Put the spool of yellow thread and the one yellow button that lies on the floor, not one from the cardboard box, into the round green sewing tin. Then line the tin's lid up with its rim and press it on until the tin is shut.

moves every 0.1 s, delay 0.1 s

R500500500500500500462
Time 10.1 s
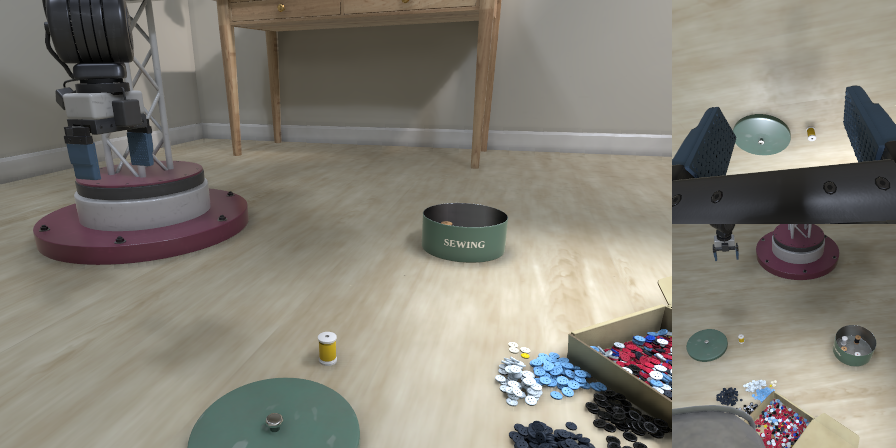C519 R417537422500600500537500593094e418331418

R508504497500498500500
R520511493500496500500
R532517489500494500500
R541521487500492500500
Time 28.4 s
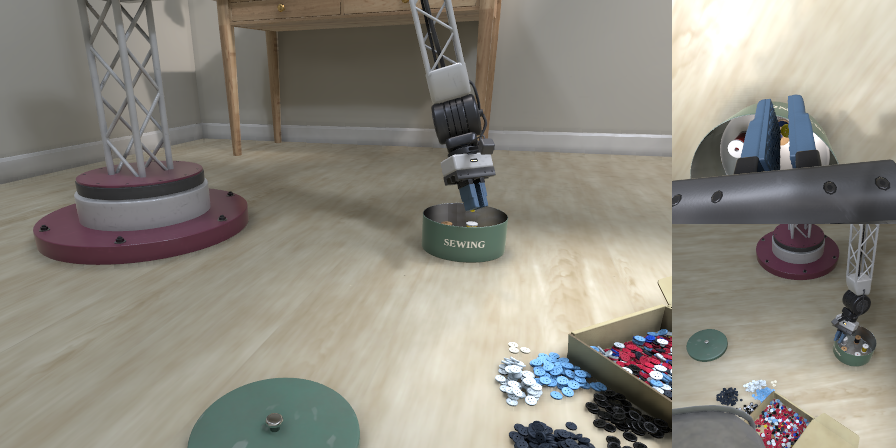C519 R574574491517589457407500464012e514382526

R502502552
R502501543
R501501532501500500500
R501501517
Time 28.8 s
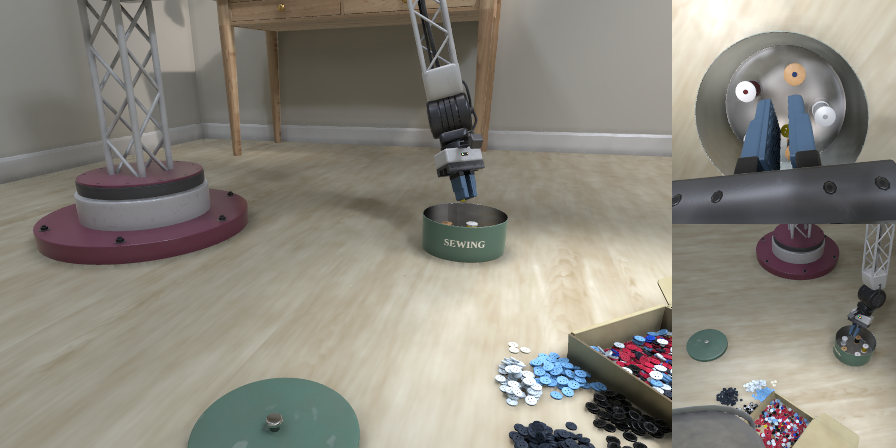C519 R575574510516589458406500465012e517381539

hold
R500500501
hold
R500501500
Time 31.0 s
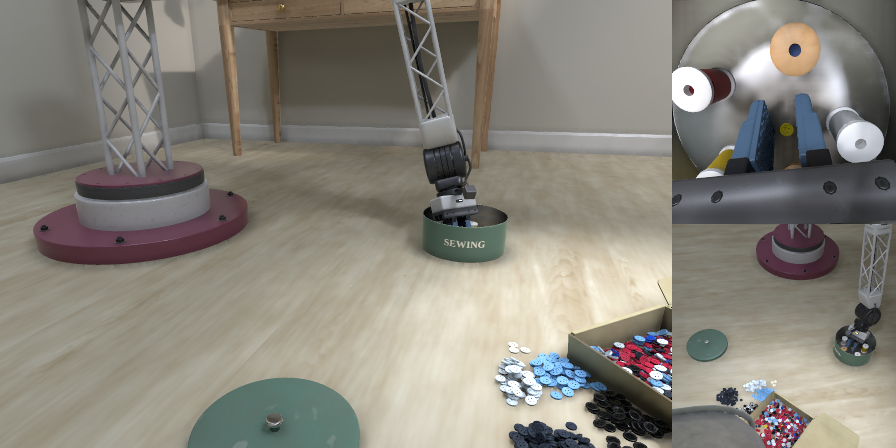C519 R574601511515590459406500465022e517408540

R500449499
R498447497502502501500
R495450492504504501523
R486466478504505501500
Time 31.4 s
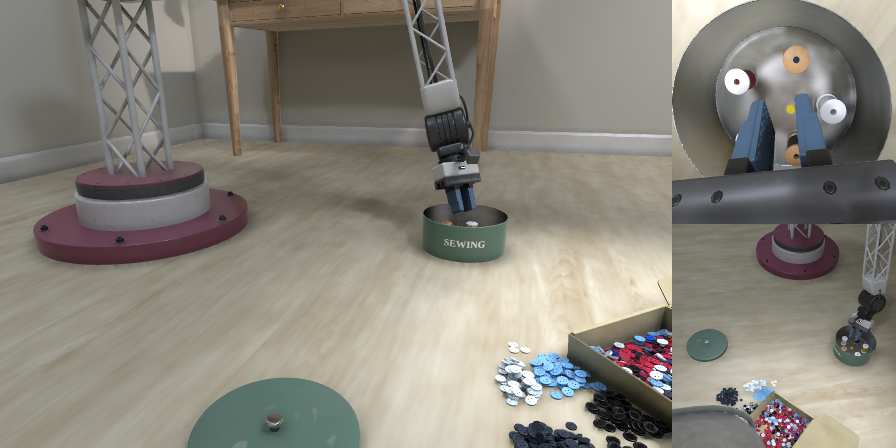C519 R574580510515590459406500466022e517386539

R476484463504505502500
R470497456504504502500
R471501454503504501500
R471502454503504501500
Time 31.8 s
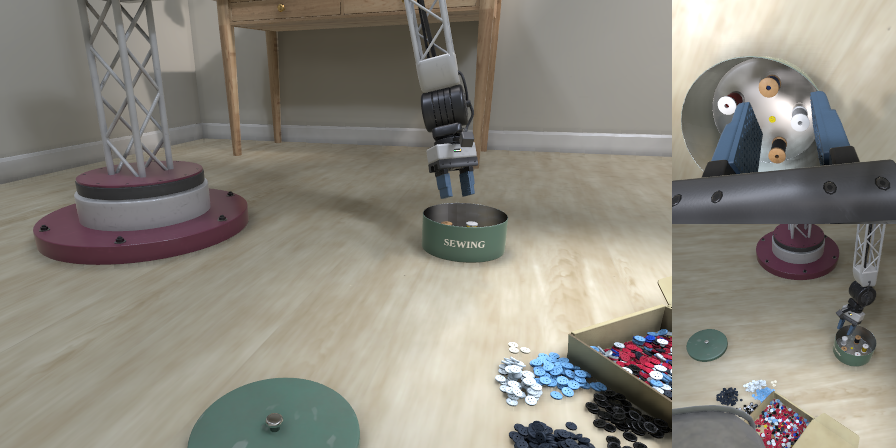C519 R564571494510593465404500473045e513375522

R472502454503504501500
R472502454504504501500
R471502454504504501500
R472502454503504501500
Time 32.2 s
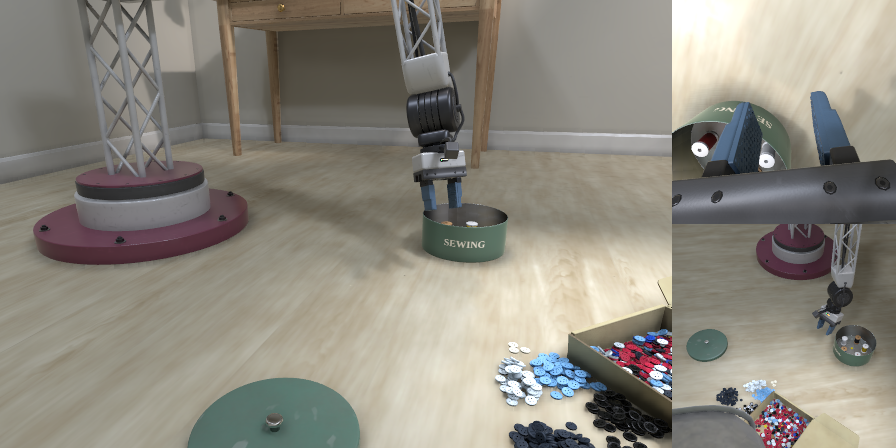C519 R553572477507595469403500478045e509374509

R470503455503504501500
R471502455503504501500
R472502455503504501500
R471503455503504501500
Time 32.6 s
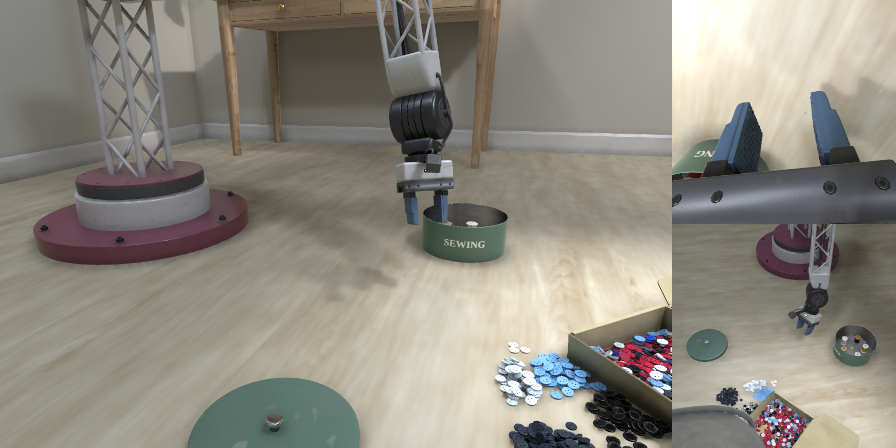C519 R541572456505596473401500484045e502373490

R472502454504504500500
R471503455504504500500
R471502454503504501500
R471503455503504501500
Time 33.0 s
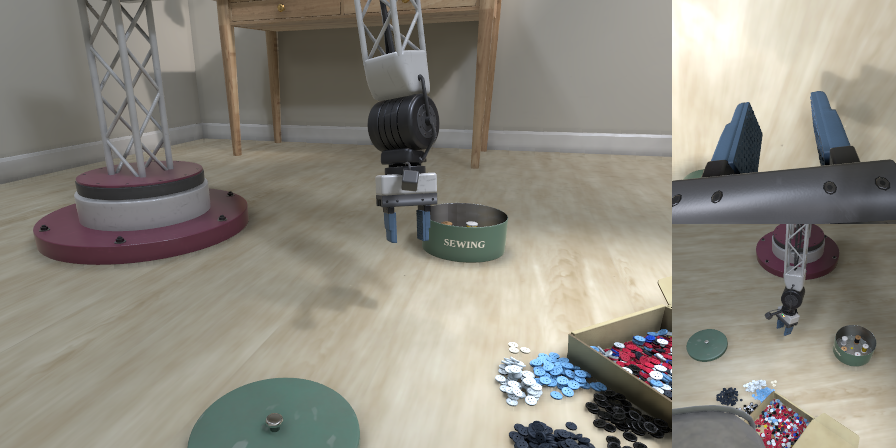C519 R528574437503598478401500489045e496373471

R472503455503504500500
R472502455504504500500
R472502455504504500500
R472502456503503500500e477503462
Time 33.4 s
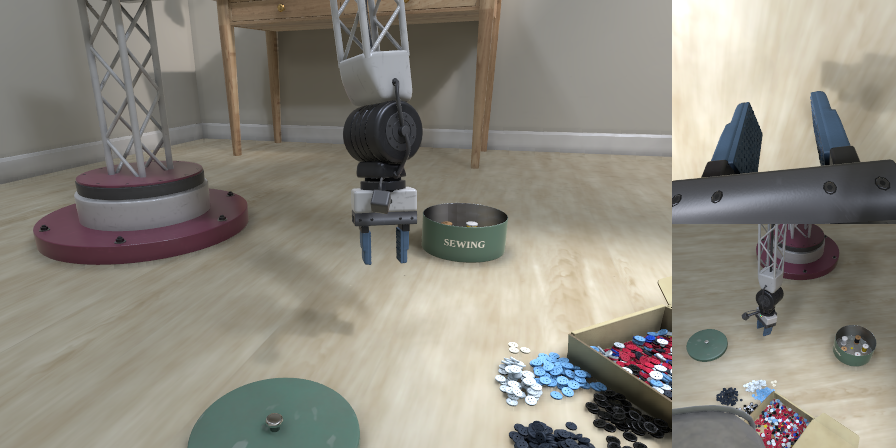C519 R515575415501599484400500496045e487373446

R474502458503503500500e474505469
R477501459503503500500
R475502459503504500500
R474502458503504500500
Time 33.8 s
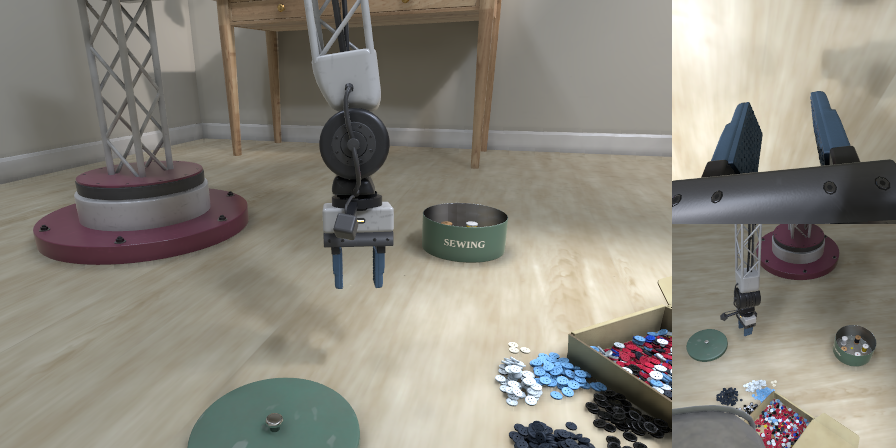C519 R504576397500599489400500501045e476376433

R473502456503504500500
R472503455503503500500
R472504454503503500500
R473508456504504500500
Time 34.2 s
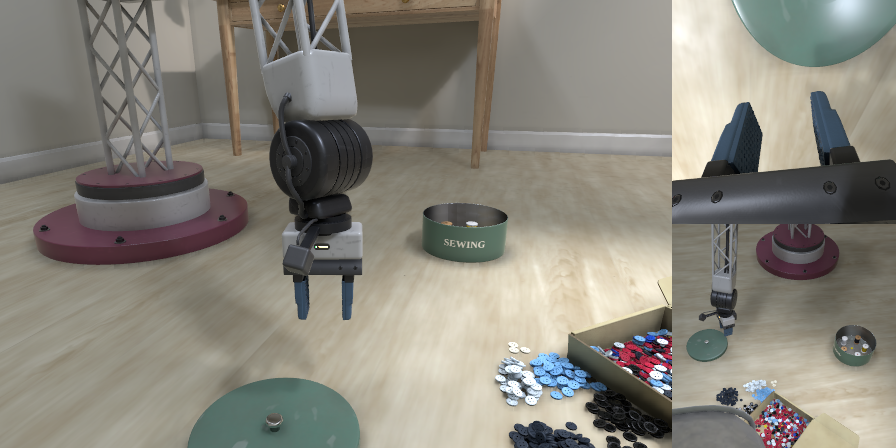C519 R494577380500600493400500506045e465379425

R473515458504504500500
R476520463503504500500
R483519471502503499500
R490514482501502499500
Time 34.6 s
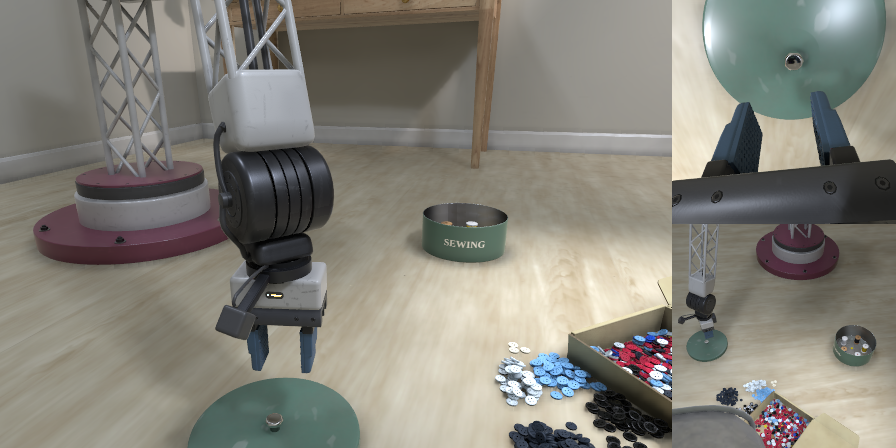C519 R482584360500600499401500513045e450392416

R496506493
R499501498
hold
hold
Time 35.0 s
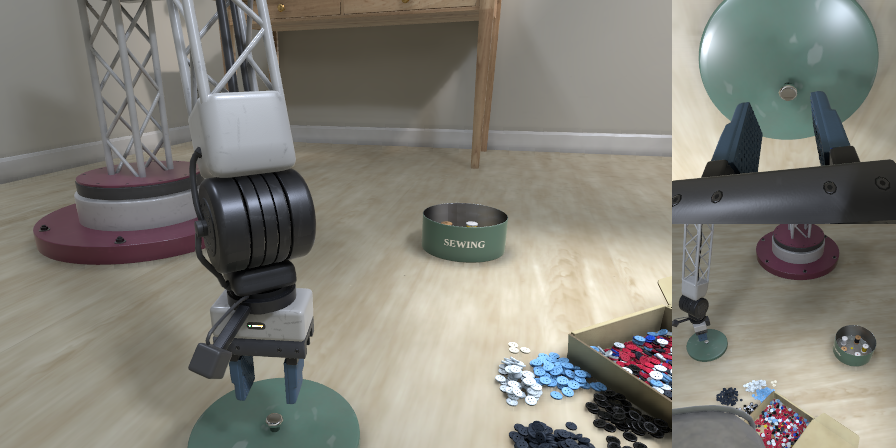C519 R480586357500600500401500514045e448394416

R500500500
R500501500
R500510504
R500521507
R500527509
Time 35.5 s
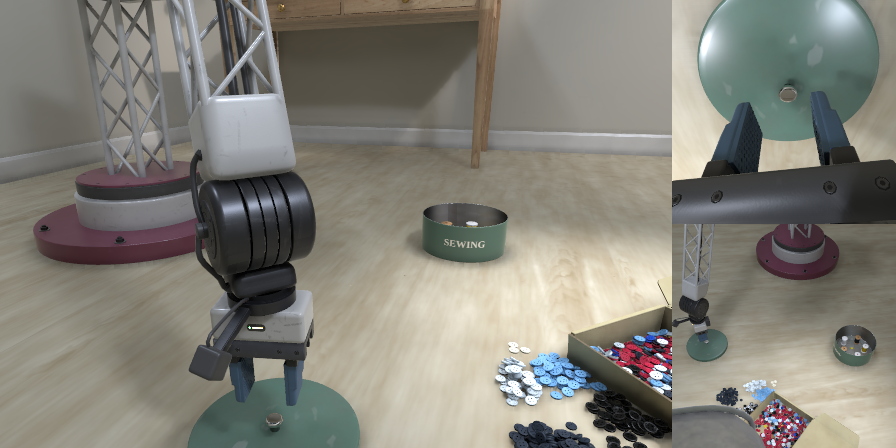C519 R480588357500600500401500514045e449396416

R501526506
R500523503
R500519502
R501510500
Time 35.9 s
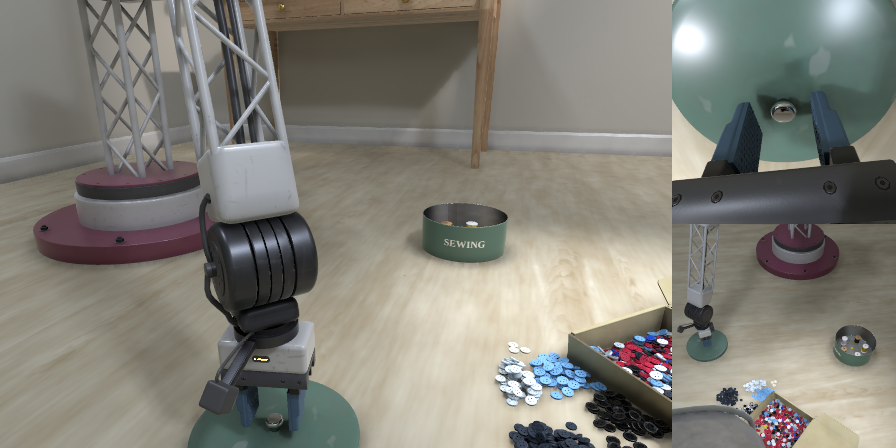C519 R480599360500600500401500514045e449407418

R500504500
hold
R500500501500500500460
R500500500500500500460
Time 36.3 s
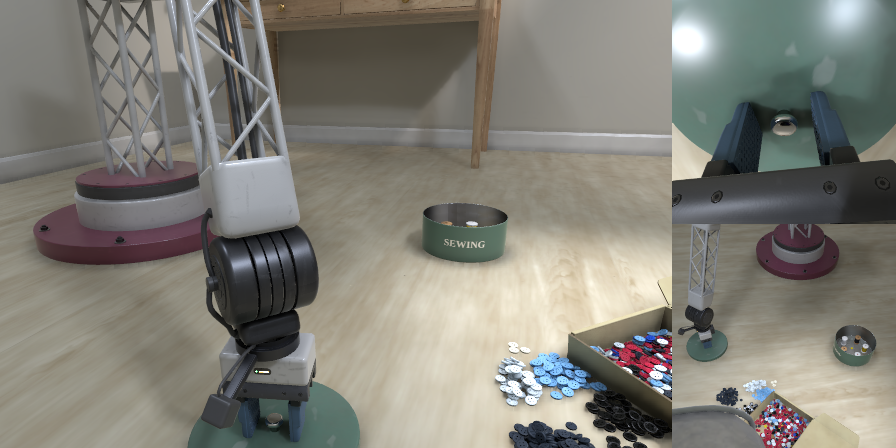C519 R480602360500600500401500514045e448410418

R500500500500500500460
hold
hold
R500500500500500500468
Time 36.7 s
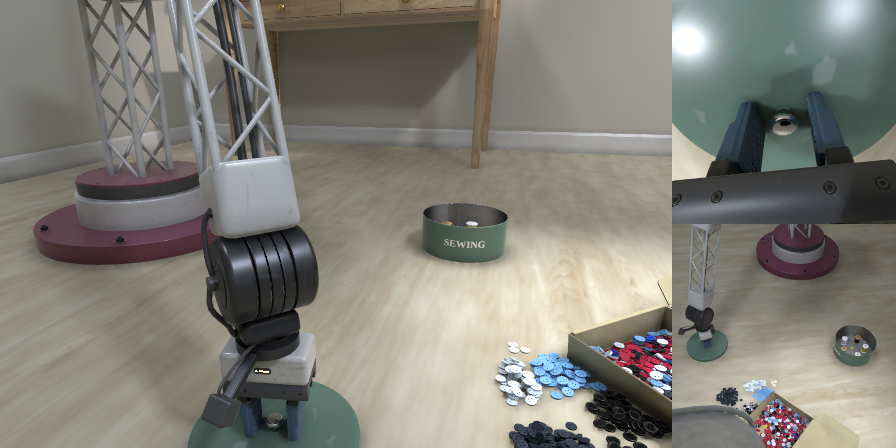C519 R480602360500600500401500514025e448410418

hold
hold
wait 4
R500484500
R501467501
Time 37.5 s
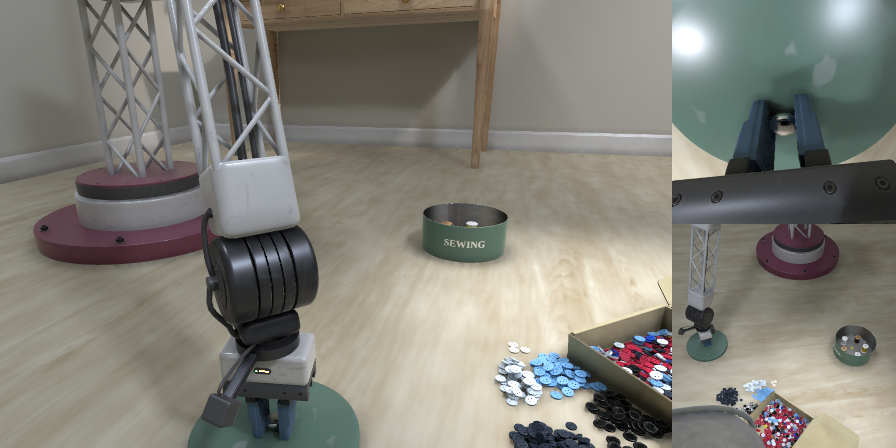C519 R480602360500600500401500514020e448410418

R504454503
R506452512
R514454521
R521462531
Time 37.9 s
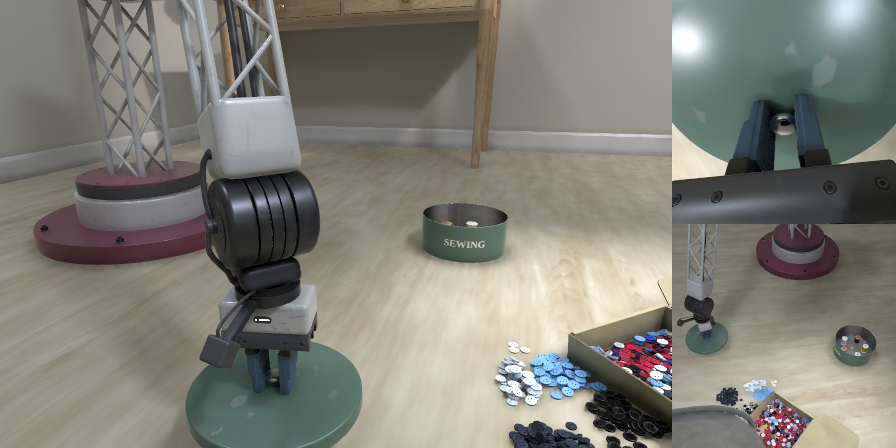C519 R481585363501600499401501514020e451391417

R525475540
R528486543
R529494546
R530498547
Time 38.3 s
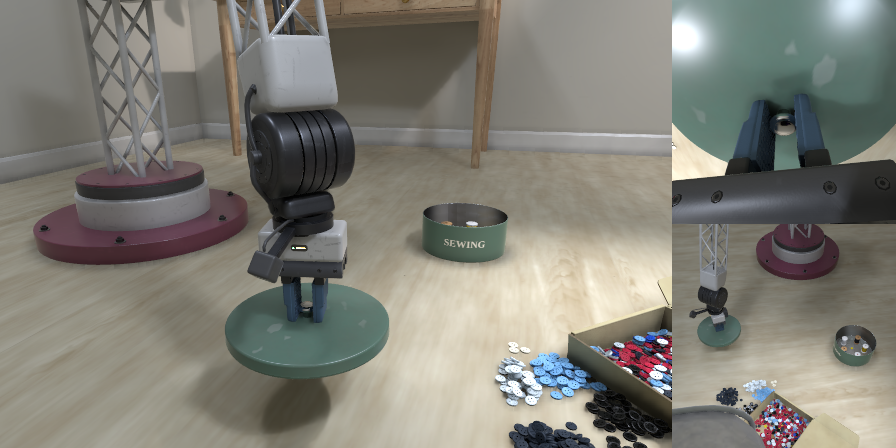C519 R491573379500600500401500514020e462376423

R530500547
R530500545
R529500547
R529500546
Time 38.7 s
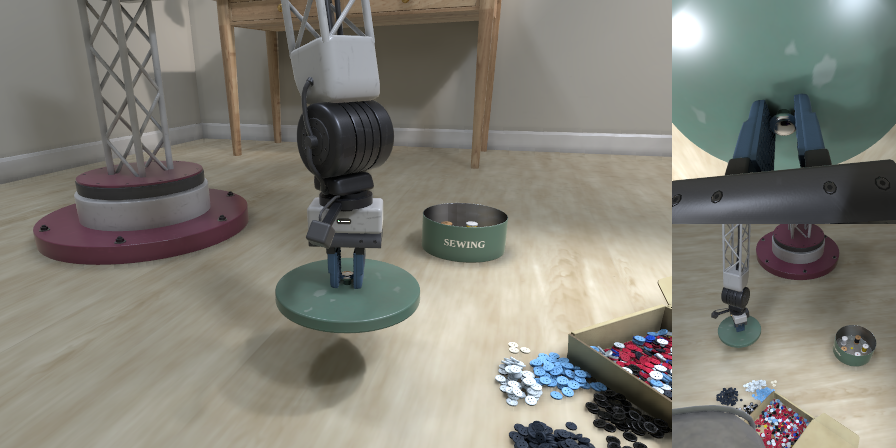C519 R504573399500600500401500514020e476372434

R530499545
R530500547
R530500547e534497529
R530500546
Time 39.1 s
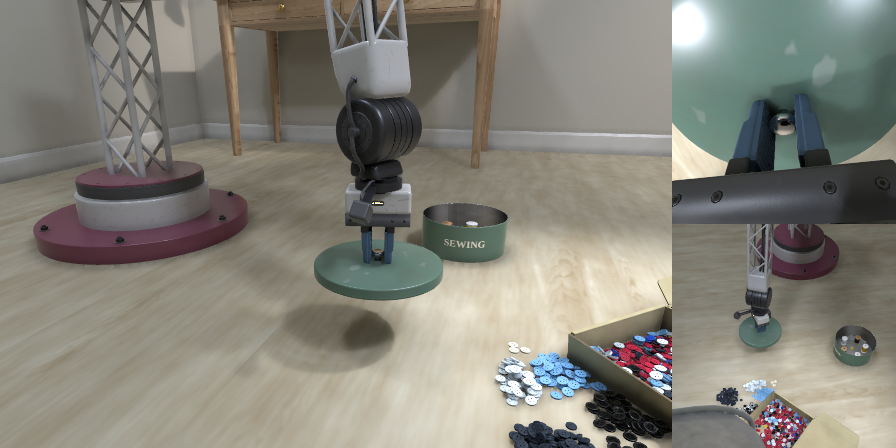C519 R517573419500600500401500514020e489371446

R529500547
R530499546
R529499546
R529500546
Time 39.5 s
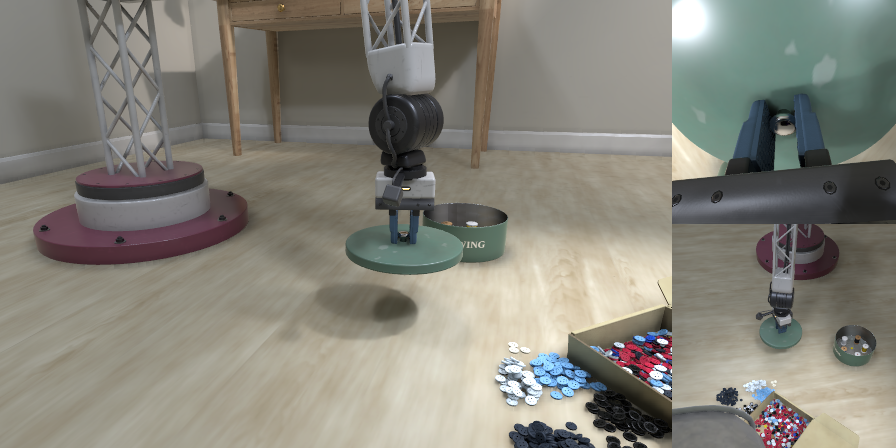C519 R529572440500600500401500514020e503370460

R530500546
R530500546
R530500546
R529500546
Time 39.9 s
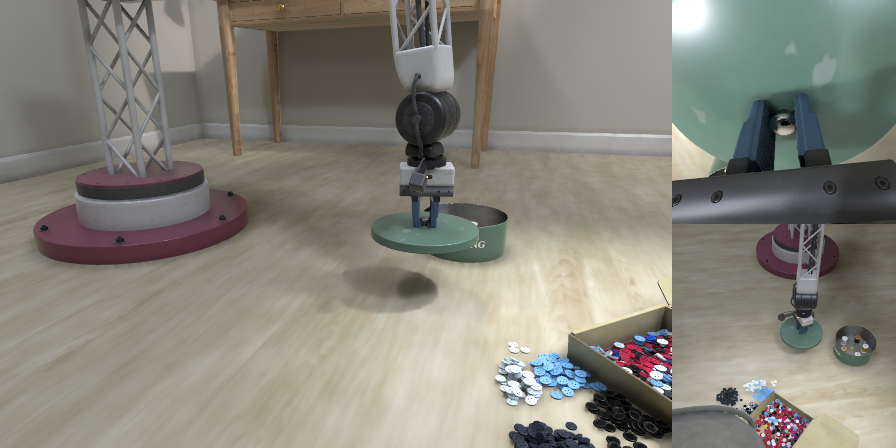C519 R542573460500600500401500514020e514369477

R529499546
R530499546
R530499546
R530500546
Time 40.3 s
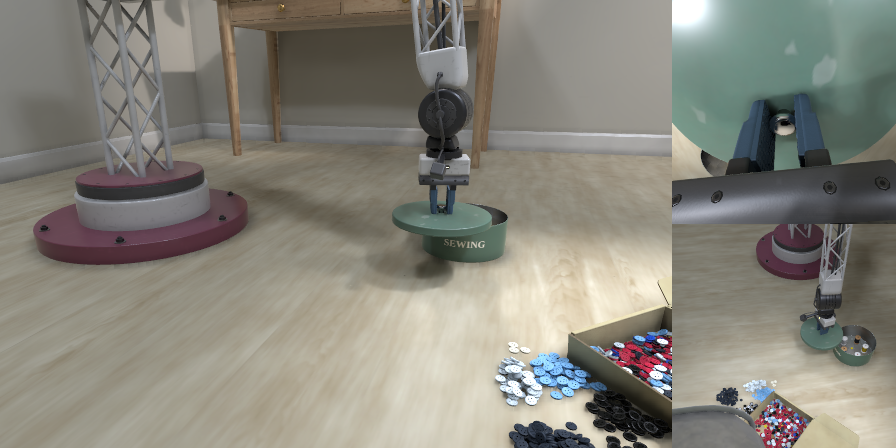C519 R555573480500600500401500514020e524370494

R530500547
R529500547
R529500545
R526502541
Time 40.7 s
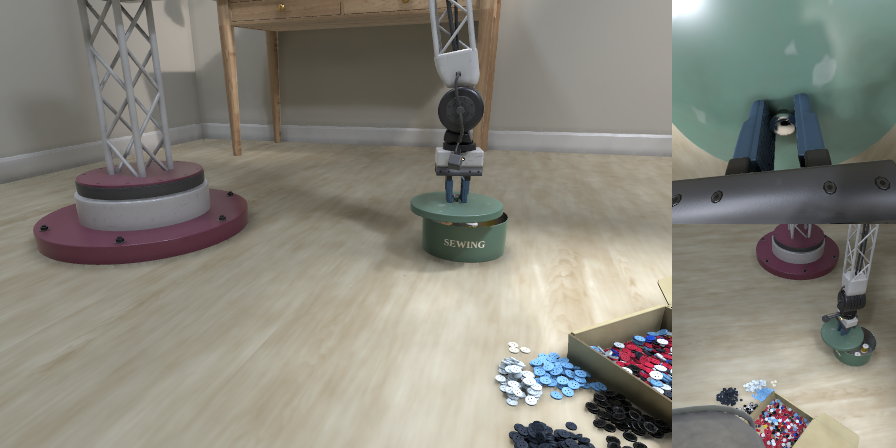C519 R567573500500600500401500514020e531371513

R518508528
R509514514
R503511505
hold
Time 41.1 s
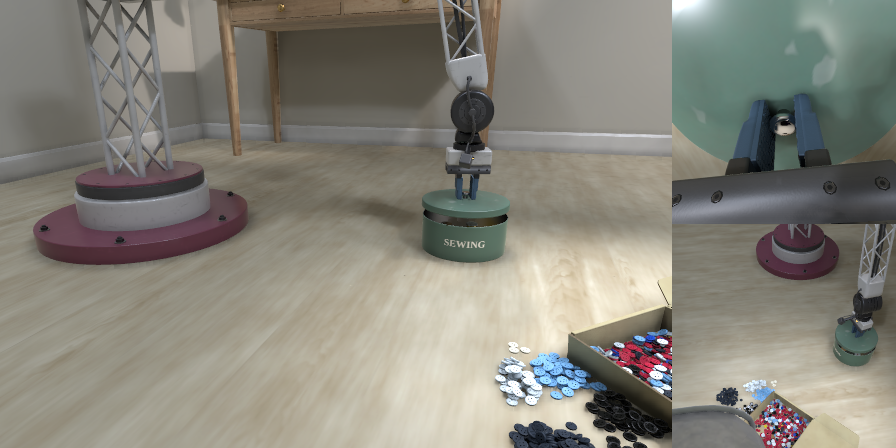C519 R575577513500600500401500514020e534377524

R500500499
R499500500
R499500500
R500504500
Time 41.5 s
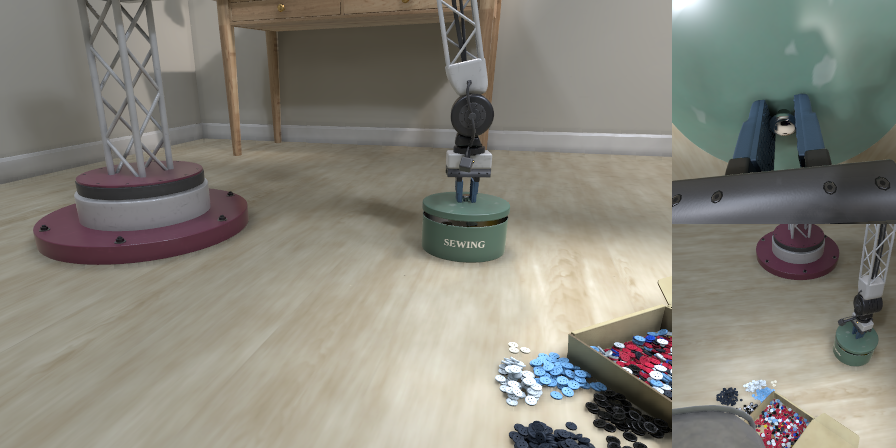C519 R576577513500600500401500514020e534377524

R500509500
R500510500
R500510500
R500510500
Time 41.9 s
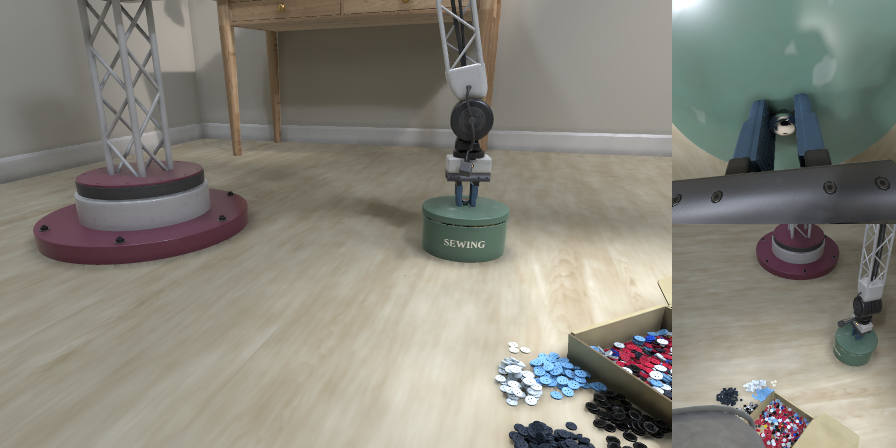C519 R576580513500600500401500514020e534380524

R500509500
R500505500
R500502500
hold
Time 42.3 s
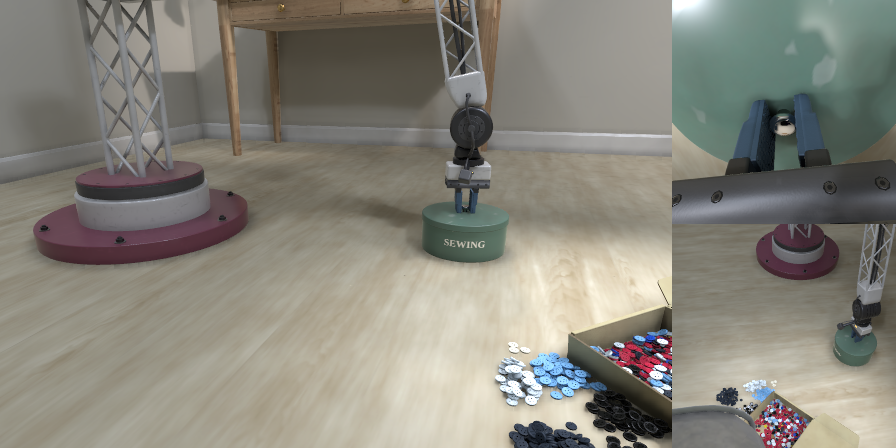C519 R576584513500600500401500514020e534383524

hold
R500504500
R500508500
R499511500
R499514500
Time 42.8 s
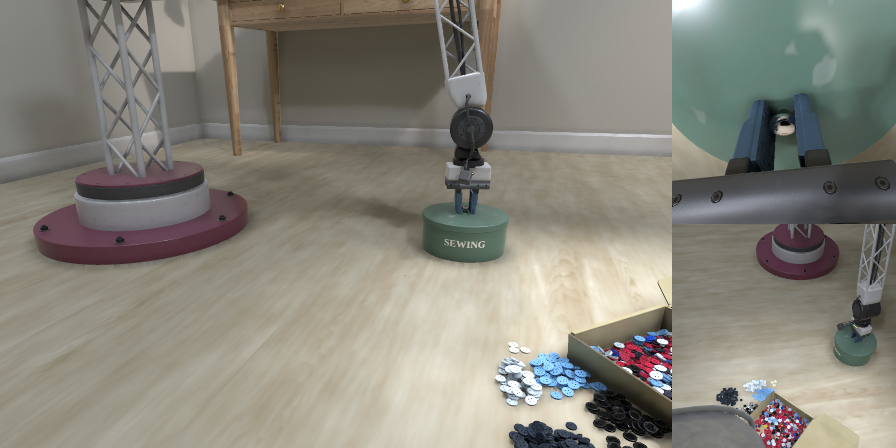C519 R576584513500600500401500514020e534384524

R499514500
hold
hold
R499509500
R499504500
R499502500
R499501500500500500514
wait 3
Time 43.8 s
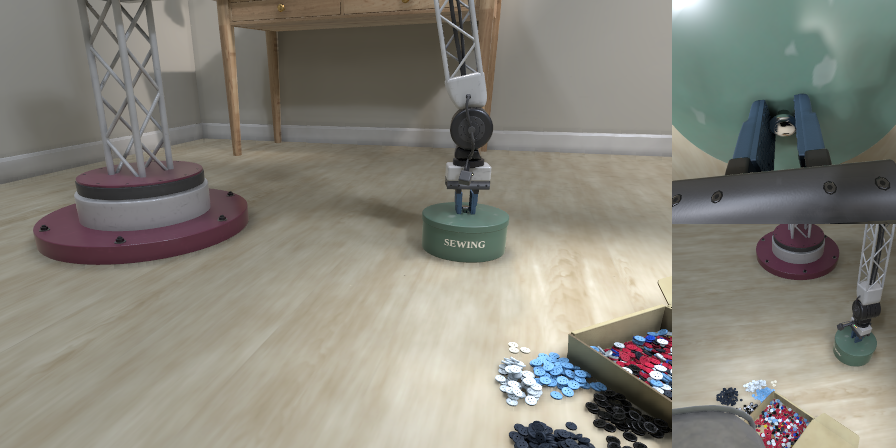C519 R576584513500600500401500514020e534384524

hold
hold
R500499500
R500491500
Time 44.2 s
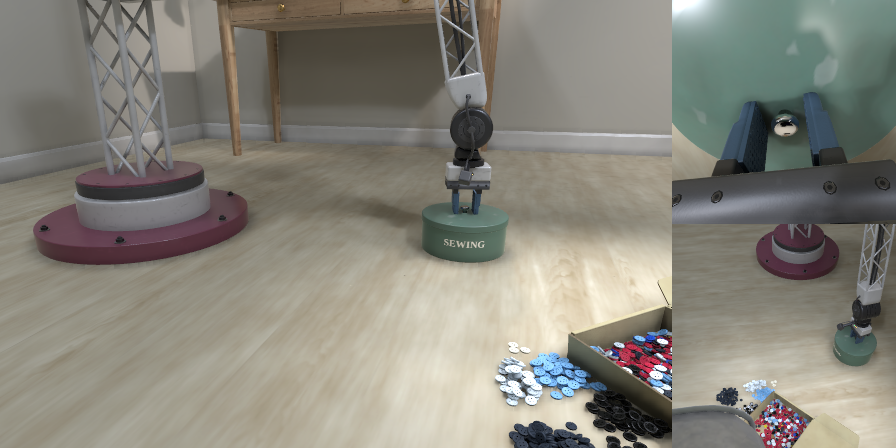C519 R576584513500600500401500514034e534384524

R500479500
R501467500
R501460500
R501458500
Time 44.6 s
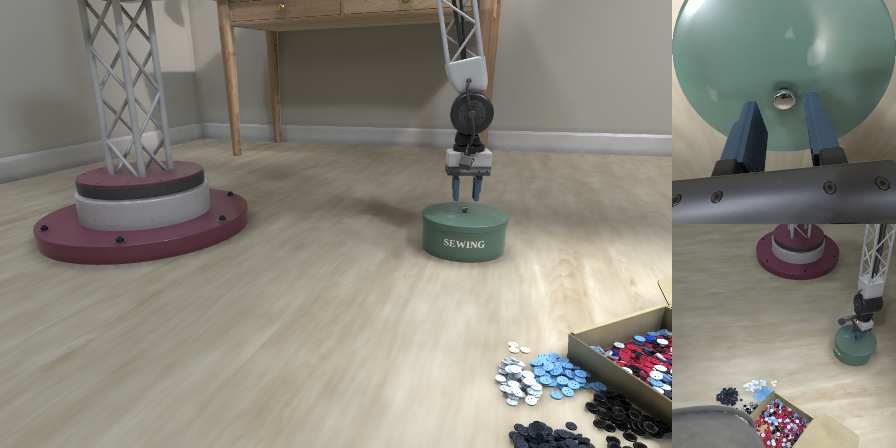C519 R576571513500600500401500514034e534371524

R500461500
R500469500
R499479500
R500490500
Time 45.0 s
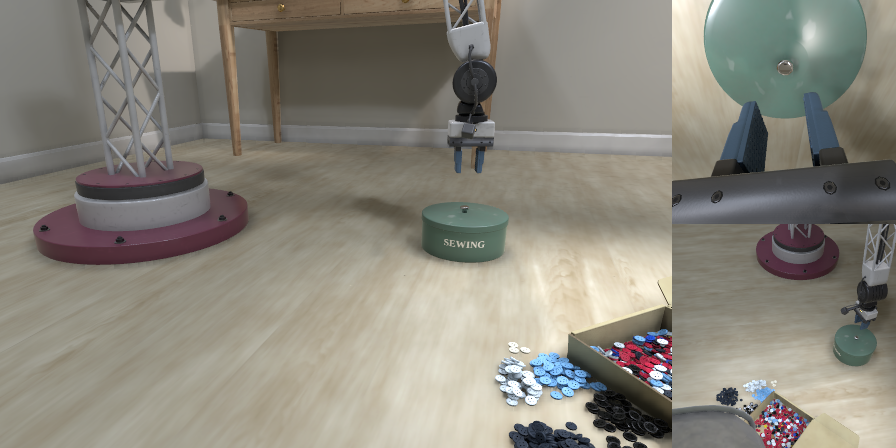C519 R576559513500600500401500514034e533359524

R500497500
hold
hold
hold
